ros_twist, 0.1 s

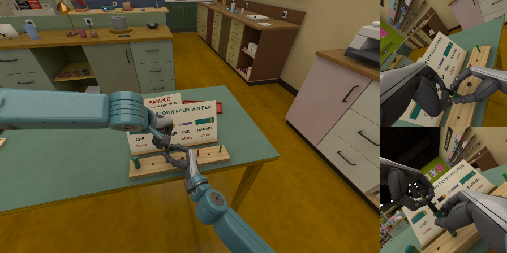R 490 36 81, 52 85 -10, 86 -51 10, 10, tips 17 37 125, 22 62 127, 5 60 129. L 497 39 125, -1 2 -100, -90 43 2, 0, tips 18 -35 106, 19 -56 108, 6 -43 65. Base. Head -6 43. Camera 146 -8 520, 73 -7 -68, -10 -99 0

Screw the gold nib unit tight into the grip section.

right_twist: {linear: {x: 0.000, y: 0.000, z: 0.000}, angular: {x: 0.00, y: 0.00, z: 0.00}}
right_gripper: {position: 0.000}
right_thumb: {thumb_x: 0.000, thumb_y: 0.000, thumb_z: 0.000}
right_index: {index_x: 0.000, index_y: 0.000, index_z: 0.000}
right_middle: {middle_x: 0.000, middle_y: 0.000, middle_z: 0.000}
left_twist: {linear: {x: -0.004, y: 0.001, z: -0.009}, angular: {x: 0.02, y: 0.04, z: -1.81}}
left_gripper: {position: 0.000}
left_thumb: {thumb_x: 0.000, thumb_y: 0.000, thumb_z: 0.000}
left_index: {index_x: 0.000, index_y: 0.000, index_z: 0.000}
left_middle: {middle_x: 0.000, middle_y: 0.000, middle_z: 0.000}
cmd_vel: {linear: {x: 0.000, y: 0.000}, angular: {z: 0.00}}
head: {pan: 0.00, tilt: 0.00}
